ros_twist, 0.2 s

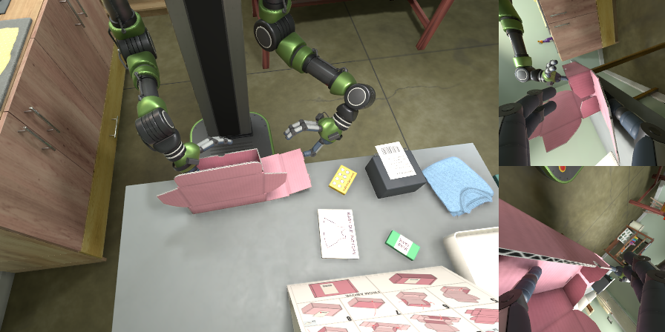R 424 -9 58, -12 74 -66, -73 39 56, 120, tips 0 -69 146, 12 68 146, -12 68 147. L 401 225 64, 17 -95 -25, 35 29 -89, 74, tips 0 46 146, 12 -45 146, -12 -45 147. Base. Camera 843 67 819, -46 1 -89, 12 99 -5

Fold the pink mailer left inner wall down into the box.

right_twist: {linear: {x: 0.000, y: 0.002, z: 0.000}, angular: {x: 0.00, y: 0.00, z: 0.00}}
right_gripper: {position: 0.126}
right_thumb: {thumb_x: 0.000, thumb_y: 0.000, thumb_z: 0.000}
right_index: {index_x: 0.000, index_y: 0.000, index_z: 0.000}
right_middle: {middle_x: 0.000, middle_y: 0.000, middle_z: 0.000}
left_twist: {linear: {x: 0.003, y: -0.086, z: 0.111}, angular: {x: -0.32, y: -0.36, z: -0.38}}
left_gripper: {position: 0.074}
left_thumb: {thumb_x: 0.000, thumb_y: 0.001, thumb_z: -0.005}
left_index: {index_x: 0.000, index_y: 0.000, index_z: 0.000}
left_middle: {middle_x: 0.000, middle_y: 0.000, middle_z: 0.000}
cmd_vel: {linear: {x: 0.000, y: 0.000}, angular: {z: 0.00}}
